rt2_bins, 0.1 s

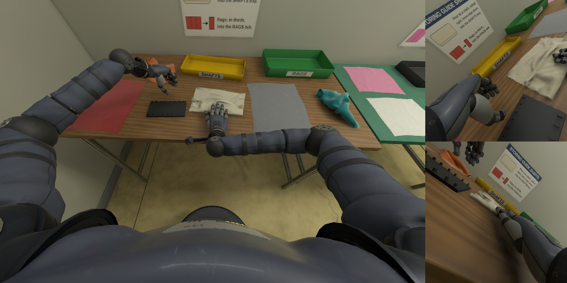R 542 17 810, 46 0 -89, 89 0 46, 30, tips 56 104 74, 26 143 97, 5 154 102, -18 145 97, -39 119 90. L 669 229 925, 10 -14 -98, -87 46 -15, 40, tips 15 -20 124, 21 -74 125, 4 -74 125, -13 -75 122, -28 -77 109. Base. Head 3 58. Camera 119 4 1353, 53 3 -85, 5 -100 0

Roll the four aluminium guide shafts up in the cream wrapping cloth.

0 128 127 128 124 128 128 176 128 128 128 128 128 128 128 128 128 128 128 128 128 128 128 128 128 128 128 128 128 149 128 128 128 128 128 128 128 128 128 128 128 128 128 128 128 128 128 128 128 128
